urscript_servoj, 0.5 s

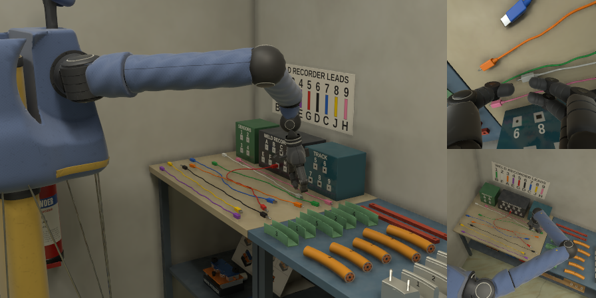R joints 99 49 -118 97 -65 -6 74, 817 -409 41, 16 -8 -98, 46 89 0, 24, tips 0 -24 159, 15 22 161, -15 22 160. Torso joints 764. Base. Camera -503 -1916 739, 52 81 -26, 84 -55 -2
servoj([1.7359, 0.8592, -2.0676, 1.6914, -1.1398, -0.1112, 1.2906])
rq_move(215)
set_thumb([0.000, -0.024, 0.159])
set_index([0.015, 0.022, 0.161])
set_middle([-0.015, 0.022, 0.160])
set_torso([0.764])
set_base([0.000, 0.000, 0.0000])

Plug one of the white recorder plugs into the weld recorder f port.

servoj([1.7080, 0.7813, -2.0313, 1.6349, -1.2719, -0.1036, 1.8921])
set_index([0.015, 0.023, 0.160])
set_middle([-0.015, 0.022, 0.161])
set_base([0.000, 0.000, -0.0001])
